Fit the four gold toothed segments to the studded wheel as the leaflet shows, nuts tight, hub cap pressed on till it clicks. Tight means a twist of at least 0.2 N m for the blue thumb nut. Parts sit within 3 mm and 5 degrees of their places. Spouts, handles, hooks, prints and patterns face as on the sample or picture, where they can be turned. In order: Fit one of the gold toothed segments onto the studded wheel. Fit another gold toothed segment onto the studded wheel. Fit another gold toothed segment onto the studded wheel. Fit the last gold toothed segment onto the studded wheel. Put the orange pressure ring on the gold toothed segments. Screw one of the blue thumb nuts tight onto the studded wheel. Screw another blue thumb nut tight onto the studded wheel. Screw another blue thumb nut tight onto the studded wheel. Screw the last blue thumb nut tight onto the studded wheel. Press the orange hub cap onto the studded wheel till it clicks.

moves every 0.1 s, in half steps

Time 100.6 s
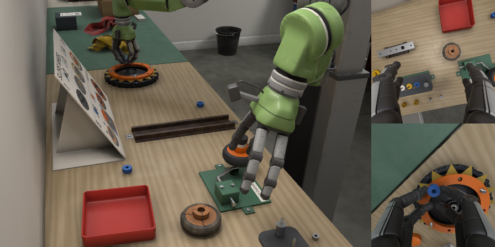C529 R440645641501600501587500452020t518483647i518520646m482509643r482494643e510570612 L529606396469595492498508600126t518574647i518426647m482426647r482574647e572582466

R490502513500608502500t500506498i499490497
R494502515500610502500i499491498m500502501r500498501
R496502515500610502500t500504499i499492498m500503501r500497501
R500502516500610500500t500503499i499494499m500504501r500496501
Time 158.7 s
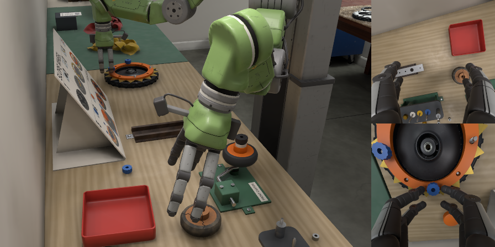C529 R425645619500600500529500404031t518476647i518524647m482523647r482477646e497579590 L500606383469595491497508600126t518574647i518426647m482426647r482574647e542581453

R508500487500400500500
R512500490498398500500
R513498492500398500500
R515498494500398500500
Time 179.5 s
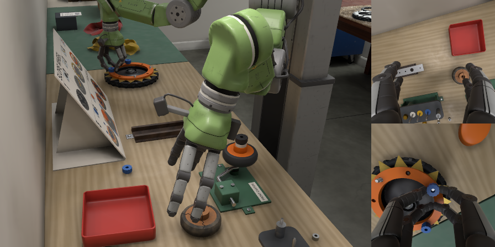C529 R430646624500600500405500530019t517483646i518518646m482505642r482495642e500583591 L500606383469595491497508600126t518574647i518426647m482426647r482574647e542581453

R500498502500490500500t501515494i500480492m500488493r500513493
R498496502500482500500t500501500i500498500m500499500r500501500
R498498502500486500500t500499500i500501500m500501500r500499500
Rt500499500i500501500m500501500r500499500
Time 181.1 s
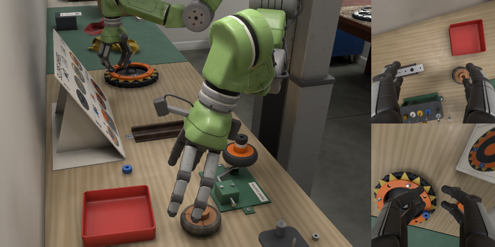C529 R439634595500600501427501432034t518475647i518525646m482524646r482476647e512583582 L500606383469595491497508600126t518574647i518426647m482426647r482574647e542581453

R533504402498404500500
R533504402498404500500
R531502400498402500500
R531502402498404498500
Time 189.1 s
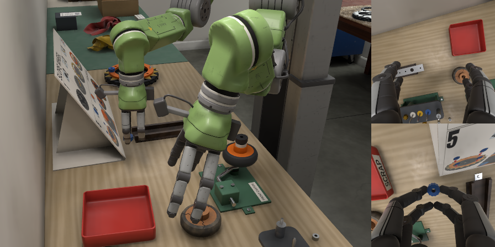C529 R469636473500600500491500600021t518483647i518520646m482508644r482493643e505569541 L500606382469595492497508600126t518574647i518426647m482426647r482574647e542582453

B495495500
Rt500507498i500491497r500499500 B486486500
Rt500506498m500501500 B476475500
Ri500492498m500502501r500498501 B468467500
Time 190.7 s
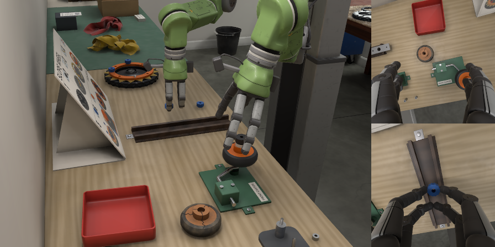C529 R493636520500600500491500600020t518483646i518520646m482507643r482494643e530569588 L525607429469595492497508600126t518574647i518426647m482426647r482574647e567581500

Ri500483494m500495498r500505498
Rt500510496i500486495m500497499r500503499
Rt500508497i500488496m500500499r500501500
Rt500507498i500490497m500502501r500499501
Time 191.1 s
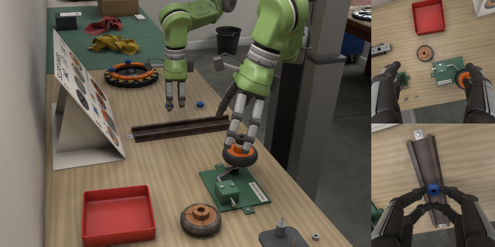C529 R494636521500600500492500600020t518483647i518519646m482507643r482494643e530569589 L526606430469595491497508600126t518574647i518426647m482426647r482574647e567582501

Rt500506498i500491497m500503501r500498501
Ri500492497
R499498508500498500500t500505498i500493498m500502501r500497501
R494494525500496500500m500502501r500497501
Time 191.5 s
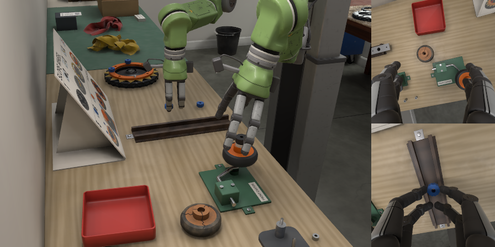C529 R493636521500600500491500600021t518483647i518520646m482510644r482492644e530569589 L525606430469595492497508600126t518574647i518426647m482426647r482574647e567581501

R486492544500492500500r500498500
R479496565500488500500t500507498i500490497m500499500r500501499
R472498581500484500500t500508497i500489496m500497498r500503498
R466498592500482500500t500509497i500487496m500495498r500505498
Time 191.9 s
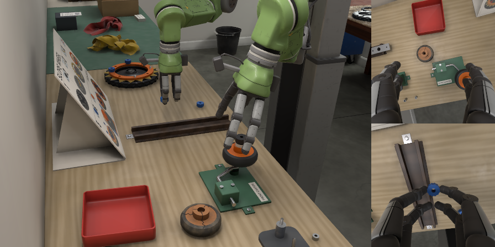C529 R489635533500600500482500598021t518483647i518520646m482510644r482491644e531572598 L525606430469595491497508600126t518574647i518426647m482426647r482574647e567582501

R464498595500480500500
R463500597502480500500
R465498598502480500500m500499500r500501500
R465498598502480500500t500508497i500489496m500500501r500500501
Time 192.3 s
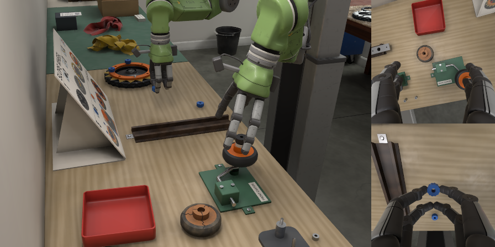C529 R482635551500600500470500595020t518483647i518519646m482507643r482493643e534573610 L525606430469595492497508600126t518574647i518426647m482426647r482574647e567581500

R465498598500480500500t500507498i500490497m500501501r500499501
R463498597500480500500t500506498i500491498m500502501r500498501
R463498597502480502500i500493498m500503501r500497501
R463500597502480502500t500504498i500494498m500504501r500496501
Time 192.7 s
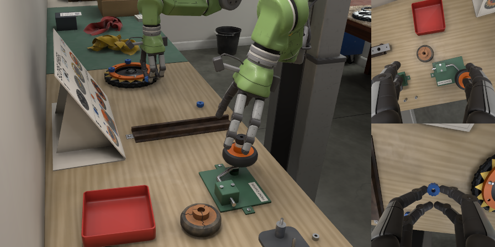C529 R473634575500600499454501589021t518483647i518520647m482509644r482492644e537573618 L525606430469595491497508600126t518574647i518426647m482426647r482574647e567581500

R463500597502480500500t500503499i500495498m500504501r500496501
R463498597502480500500
R466498596502480500500t500506498i500491497m500498499r500502499
R469498590502482500500t500510496i500486495m500492497r500508497
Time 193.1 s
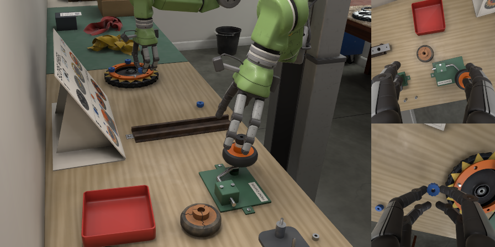C529 R465634596500600499441501581021t518482647i518520646m482512645r482489645e537572622 L525606430469595491497508600126t518574647i518426647m482426647r482574647e567581500

R470498580502484500500t500513495i500482493m500488495r500512495
R475500567502486500500
R482504550502490502500i500483494m500494498r500506498
R491512527t500511497i500485495m500496499r500504499
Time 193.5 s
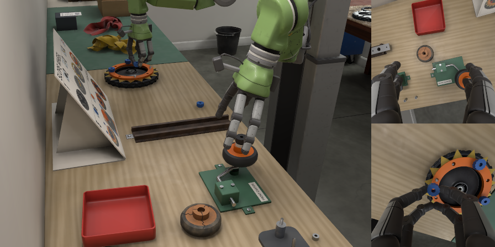C529 R459635610500600500433500574020t518483646i518519646m482507643r482494643e535572624 L525606430469595491497508600126t518574647i518426647m482426647r482574647e567581500

R498514512t500510497i500486496m500498499r500502499
R501508504500500500500t500509497i500488496m500499499r500501499
Rt500507497i500490497m500502500r500498500
Rt500505498i500492498m500504501r500496501
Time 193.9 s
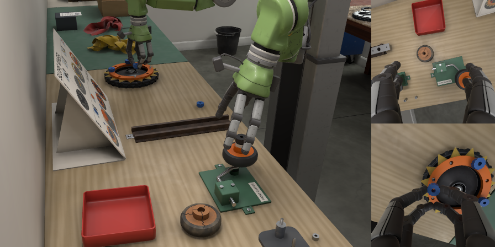C529 R459637611500600500433500574020t518483647i518520646m482508643r482493643e535572624 L525606430469595491497508600126t518574647i518426647m482426647r482574647e567581500

Rt500504499i500494499m500505502r500495502
Ri500493498m500503501
Rt500507498i500490497m500499500r500501500
R502502500t500506498i500491497
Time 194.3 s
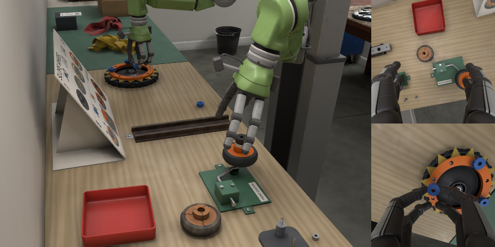C529 R459637611500600500433500574021t518483647i518520647m482511645r482489645e535572624 L525606430469595491497508600126t518574647i518426647m482426647r482574647e567581500

R502504500i500492498m500499500r500501500
R502502502t500504498i500494498m500502501r500498501
Ri500495498m500504501r500497501
Rt500503499i500495499r500496501
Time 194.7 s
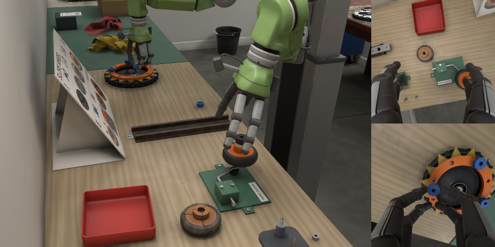C529 R459637611500600500433500574021t518483647i518520647m482511645r482489645e535572624 L525606430469595491497508600126t518574647i518426647m482426647r482574647e567581500

Rt500504499i500494498m500501500r500499500
Rt500507498i500489497m500495499r500504499
Rt500511496i500485494m500491496r500509496
Rt500510496i500485495m500492497r500508497
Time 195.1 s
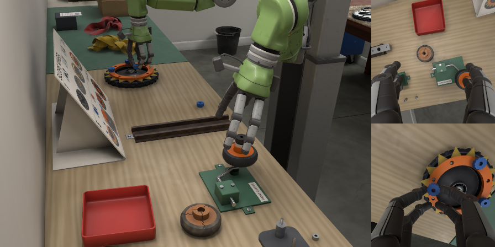C529 R459637611500600500433500574021t518483647i518519646m482509644r482491644e535572624 L525606430469595491497508600126t518574647i518426647m482426647r482574647e567581500

Rt500508497i500488496m500498499r500503499
Rt500507498i500491497m500502501r500498501
R500502500500498500500t500506498i500492498m500503501r500497501
R498506500500494500500t500505499i500493499m500504502r500496502
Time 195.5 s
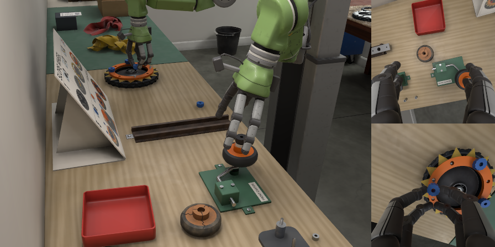C529 R458638611500600500432500573021t518483647i518520646m482509644r482492644e535572624 L525606430469595491497508600126t518574647i518426647m482426647r482574647e567581500

R494512499500490500500t500504499i500495499m500504502r500496502
R492516497500488500500
R492518497500488500500m500503501r500497501
R496516499500492500500t500503499i500496499
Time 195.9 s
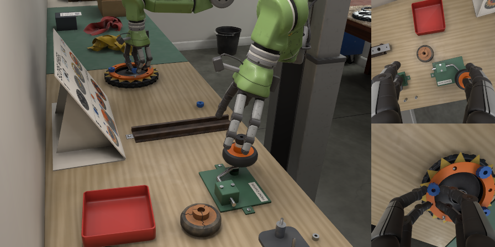C529 R457641610501600500426500567021t518483647i518520647m482513646r482488646e533573624 L525606430469595491497508600126t518574647i518426647m482426647r482574647e567581500

R498512502
R502510502m500502500r500498500
R502510502i500496499
R502510502
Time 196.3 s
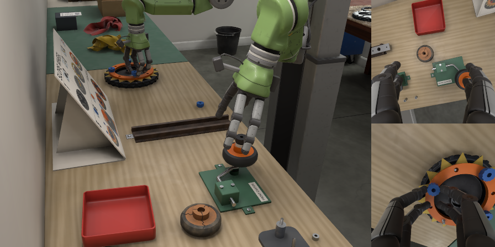C529 R457644610500600500426500567022t518483647i518520647m482514646r482486646e532573623 L525606430469595491497508600126t518574647i518426647m482426647r482574647e567581500

R502508502
Rt500505498i500493498m500498499r500502499
R502504502t500506498i500491497m500495499r500505499
Rt500507497i500489496m500494498r500506498
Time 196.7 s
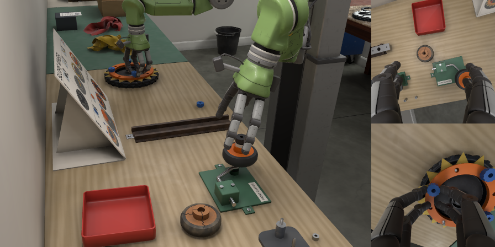C529 R456644610500600500426500567021t518483647i518520647m482512645r482489645e532574623 L525606430469595491497508600126t518574647i518426647m482426647r482574647e567581500

Rt500509497i500488496m500493498r500507498
R504502499500516500500t500508498i500490497m500497499r500503499
R507502493500558500500t500507498r500501500
R508502489500592500500t500505498i500492498m500502501r500498501
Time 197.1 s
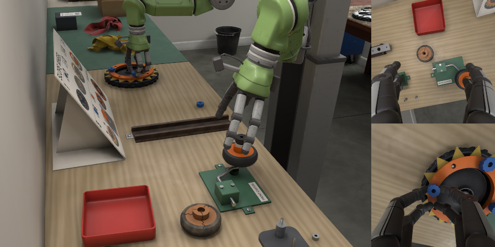C529 R457644609500600500447500585020t518483647i518520646m482508644r482493644e533574623 L525606430469595491497508600126t518574647i518426647m482426647r482574647e567581500

R506502487500606500500i500493498m500504501r500496501
R505502485500610500500t500504499i500495499m500504502
R501502484500610500500t500503499m500504501r500496501
R496502485500608500500t500505499i500491498m500499500r500501500
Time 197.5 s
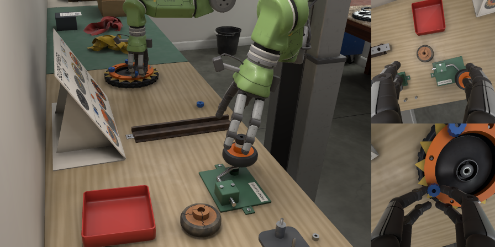C529 R457645605500600501525499597021t518483647i518520647m482512645r482489645e533576623 L525606430469595491497508600126t518574647i518426647m482426647r482574647e567581500

R494502487500610500500
R492502488498610500500t501506498i500490497m500497499r500503499
R489502492498610500500t501505499i500491498m500499500r500501500
R487502494500610500500t500504499i500493498m500501500r500499500
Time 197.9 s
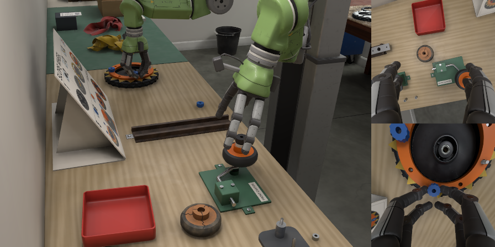C529 R455645603500600500588500548021t519483647i518520647m482510645r482491645e530578622 L525606430469595491497508600126t518574647i518426647m482426647r482574647e567581500

R486502498500608500500t500503499i500494499m500503501r500497501
R486502500500610500500i500495499
R485502504498610500500t500502499m500503501r500497501
R485502508498610500500i500496499
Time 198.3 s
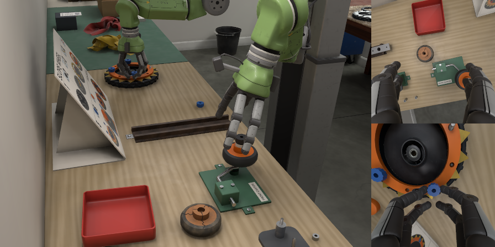C529 R452645603500600500595500470022t518483647i518520647m482513646r482488645e527579621 L525606430469595491497508600126t518574647i518426647m482426647r482574647e567581500

R488500510500610500500t500503499i500495498
R490500512500610500500t500505498i500492497m500498499r500502499
R491500515500608502500t500507498i500489497m500495498r500505498
R493500517500608502500t500509497i500487496m500493497r500507497
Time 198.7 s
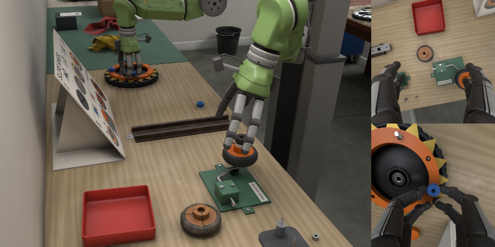C529 R449645605500600500543500410021t518483647i518520646m482511645r482490644e525580621 L525606430469595491497508600126t518574647i518426647m482426647r482574647e567581500

R497500518500608500500t500510496i500485495m500492497r500508497
R501500518500608500500t500509497i500487496m500496499r500504499
R505500517500608500500t500508497i500489496m500499500r500501500
R507500517500608500500t500506498i500491497m500502501r500498501
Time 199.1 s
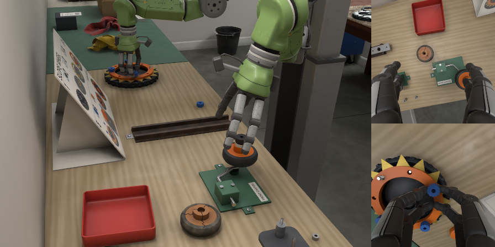C529 R449645609500600500464500407020t518483647i518520646m482508644r482493643e525581622 L525606430469595491497508600126t518574647i518426647m482426647r482574647e567581500

R510500516500608500500t501505498i500493498m500503501r500497501
R514500513500608502500t501504499i499494499m500504502r500496502
R516500511500610502500m500504501r500496501
R517500507500610500500t500506498i499492498m500501500r500499500
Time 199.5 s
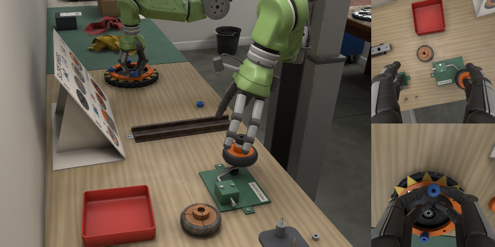C529 R452645611500600500407500462021t519483647i518520647m482511645r482489645e528583623 L525606430469595491497508600126t518574647i518426647m482426647r482574647e567581500

R518500503500608500500t500505499i499493498m500501500r500499500
R516500501500596500500t500503499i500496499 L502498502
R510500502500564500500t500501500i500499500
R506500501500532500500t500499500i500501500
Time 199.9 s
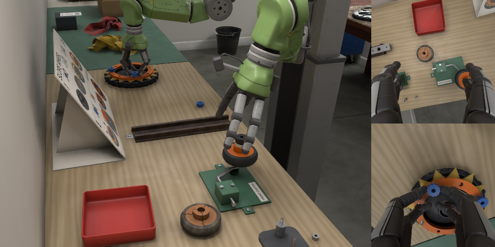C529 R455645611500600500402500520022t518482647i518520647m482512645r482489645e531584624 L525606430469595491497508600126t518574647i518426647m482426647r482574647e567581500

R504500501500512500500t500498500i500502500m500502500r500498500
Ri500502499m500503500r500497500
R502500502500500500500t500497499i500503499m500504500r500496500
Rt500495500i500505500m500508501r500491501
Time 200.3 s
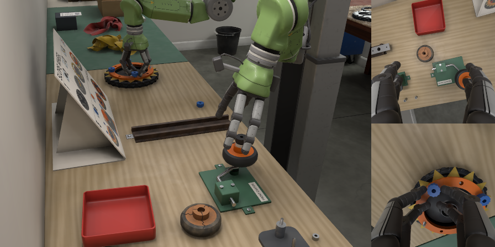C529 R455645611500600500403500523028t518480647i518523646m482515645r482486645e531584624 L525606430469595491497508600126t518574647i518426647m482426647r482574647e567581500

Ri500504500m500508501r500491501
Rt500498500i500501500m500507501r500492501
R498498502500480500500i500498500r500495501
R489496502500442500500m500503501
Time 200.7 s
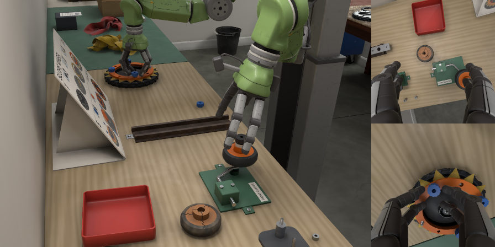C529 R454645611500600501401500512032t518477647i518525646m482522646r482478646e531584624 L525606430469595491497508600126t518574647i518426647m482426647r482574647e567581500

R484496501500412500500
R484496499500400500500
R484498497500398500500
R489500494500398500500
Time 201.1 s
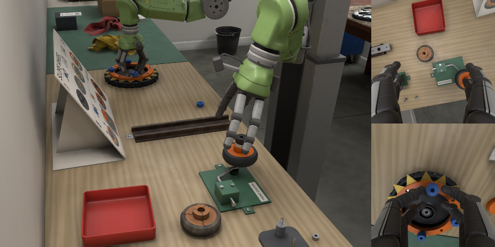C529 R450645611500600501419500441031t518477647i518524646m482523647r482477646e527583623 L525606430469595491497508600126t518574647i518426647m482426647r482574647e567581500

R491498490498398500500
R494498489498398500500
R494500489500398500500
R496500487500400500500
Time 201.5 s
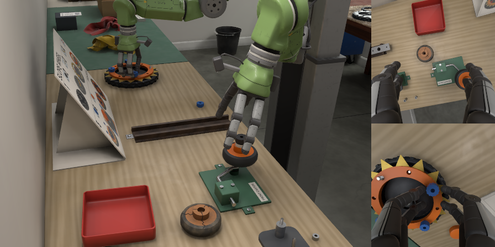C529 R449645608500600500482500402031t518477647i518524646m482523647r482477646e525581622 L525606430469595491497508600126t518574647i518426647m482426647r482574647e567581500

R500498486500400500500
R504498487500400500500
R508498487500398500500e503488496
R510500489500398500500
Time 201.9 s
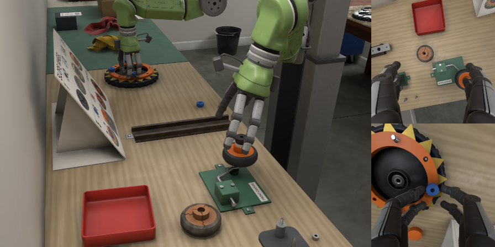C529 R450644604500600500555500417031t518477647i518524646m482523647r482477646e525580621 L525606430469595491497508600126t518574647i518426647m482426647r482574647e567581500

R512500492500398500500
R513500492500398500500
R515498494500400500500
R515498496498400500500
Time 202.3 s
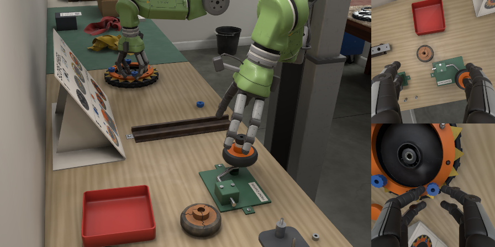C529 R452644603500600501597500477031t518477647i518524646m482523647r482477646e527579621 L525606430469595491497508600126t518574647i518426647m482426647r482574647e567581500

R516500501498398500500
R517500505500398500500
R517500507500400500500
R515498509500398500500
